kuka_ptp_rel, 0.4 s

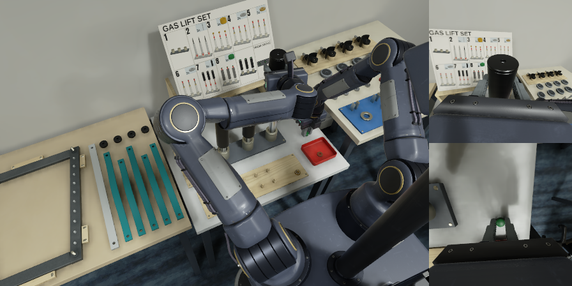R joints 17 60 3 88 -42 34 21, 505 -278 14, 0 0 -100, 0 -100 0, 19. L joints 1 49 65 114 50 -73 -80, 513 -79 437, 92 -26 -29, -27 -96 0, 50. Torso joints 539. Base. Camera -94 349 1051, 56 -19 -81, -39 -92 -5

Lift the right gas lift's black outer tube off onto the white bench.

R: PTP_REL {A1 0.01, A2 0.10, A3 -0.01, A4 -0.08, A5 -0.01, A6 -0.02, A7 0.00}
R: GRIP(0.0)
L: PTP_REL {A1 9.00, A2 -0.62, A3 -2.14, A4 14.79, A5 -7.71, A6 -5.34, A7 10.93}
L: GRIP(39.5)
